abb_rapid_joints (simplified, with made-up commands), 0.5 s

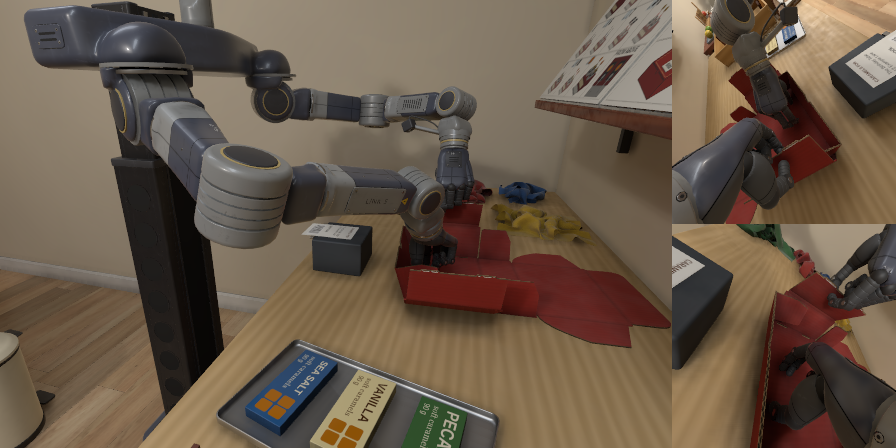R joints 30 74 -98 81 93 -45 -29, 503 -11 17, 1 1 -100, 28 96 1, 47, tips 14 17 123, 23 80 125, 7 79 125, -10 41 65, -21 39 58. L joints 35 84 -84 74 100 -78 -47, 526 127 117, -2 22 -97, -9 97 22, 0, tips 17 -37 105, 19 -51 108, 7 -45 63, -10 -43 56, -22 -42 51. Torso joints 530. Base. Camera 525 -714 378, -27 90 -34, 96 28 -1
T_ROB_R: MoveAbsJ [30.3,74.4,-98.4,80.7,93.1,-45.1,-29.5], v10, fine, tool0;
T_ROB_R: g_MoveTo 47.2;
T_ROB_R: Set_thumb [14.1,17.1,123.1];
T_ROB_R: Set_index [23.3,79.6,124.8];
T_ROB_R: Set_middle [6.6,79.1,124.7];
T_ROB_R: Set_ring [-9.7,40.7,65.0];
T_ROB_R: Set_little [-20.9,39.4,58.3];
T_ROB_L: MoveAbsJ [34.6,84.1,-83.5,74.1,99.9,-77.7,-47.2], v10, fine, tool0;
T_ROB_L: g_MoveTo 0.0;
T_ROB_L: Set_thumb [17.3,-37.1,104.8];
T_ROB_L: Set_index [19.1,-51.1,108.5];
T_ROB_L: Set_middle [6.6,-44.7,62.9];
T_ROB_L: Set_ring [-9.9,-42.7,55.8];
T_ROB_L: Set_little [-21.8,-41.9,50.6];
Set_torso [530.4];
Set_base [0.0,0.0,0.0];

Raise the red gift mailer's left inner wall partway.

T_ROB_R: MoveAbsJ [30.3,72.9,-99.5,79.7,92.7,-44.5,-30.8], v20, fine, tool0;
T_ROB_R: g_MoveTo 50.2;
T_ROB_R: Set_thumb [15.2,14.6,124.1];
T_ROB_R: Set_index [23.5,80.0,125.8];
T_ROB_R: Set_middle [6.5,79.2,125.3];
T_ROB_R: Set_ring [-9.8,40.7,65.2];
T_ROB_R: Set_little [-20.5,39.5,58.3];
T_ROB_L: MoveAbsJ [50.4,73.1,-76.9,70.8,109.7,-79.4,-69.0], v150, fine, tool0;
T_ROB_L: g_MoveTo 4.1;
T_ROB_L: Set_thumb [17.0,-29.5,106.1];
T_ROB_L: Set_index [18.0,-59.7,108.7];
T_ROB_L: Set_middle [6.6,-44.3,63.2];
T_ROB_L: Set_ring [-9.9,-42.4,56.8];
T_ROB_L: Set_little [-21.4,-41.9,50.5];
Set_base [0.0,0.1,0.0];
